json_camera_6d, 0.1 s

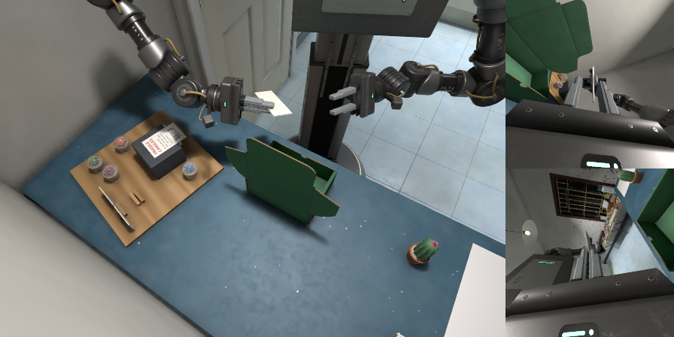R 40 -153 788, 98 19 -11, -7 76 64, 2. L 214 -166 816, -86 35 -37, -15 -86 -48, 30. Base. Camera 857, -4 -50 -86
{"right": {"position": [0.040, -0.153, 0.788], "rotation": [-0.206, 0.619, -0.757, -0.071, 0.763, 0.643], "gripper": 0.002}, "left": {"position": [0.214, -0.166, 0.816], "rotation": [0.488, 0.357, -0.797, -0.150, -0.865, -0.479], "gripper": 0.030}, "base": [0.000, 0.000, 0.000]}

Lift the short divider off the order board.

{"right": {"position": [0.096, -0.154, 0.796], "rotation": [-0.264, 0.679, -0.685, 0.066, 0.721, 0.690], "gripper": 0.004}, "left": {"position": [0.206, -0.189, 0.832], "rotation": [0.600, 0.373, -0.707, -0.177, -0.800, -0.573], "gripper": 0.030}, "base": [0.000, 0.000, 0.000]}
